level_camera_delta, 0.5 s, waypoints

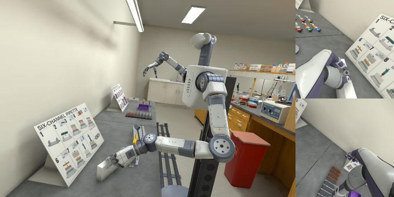R 36 103 1436, 0 100 0, -100 0 -2, 96, tips 15 -12 123, 21 106 124, 4 106 125, -13 107 122, -28 104 102. L -136 477 676, -75 56 36, 43 0 90, 5, tips 15 -32 124, 16 -59 126, 6 -45 63, -10 -43 56, -22 -42 51. Base. Camera 565, 3 22 98, 99 -12 0

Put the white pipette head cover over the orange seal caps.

L522484489500500500513t500510500i499489500m500503505r500501504l500501503 B500500500
